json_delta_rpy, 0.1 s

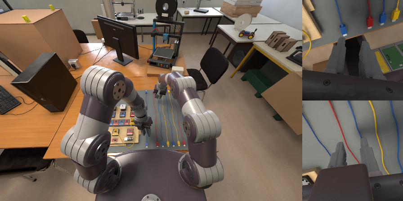R 589 -80 88, 16 11 -98, -20 -97 -14, 28. L 265 16 121, -35 -19 -92, -31 -90 30, 27. Base. Camera 18 -2 762, 62 -2 -79, -3 -100 0

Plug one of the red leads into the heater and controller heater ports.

{"right": {"position": {"x": 15.8, "y": -7.7, "z": -2.8}, "rotation": {"roll": -2.1, "pitch": -1.5, "yaw": 2.5}, "grip": 0.30}, "left": {"position": {"x": -4.6, "y": -10.7, "z": -6.1}, "rotation": {"roll": 2.7, "pitch": 0.7, "yaw": 2.4}}}
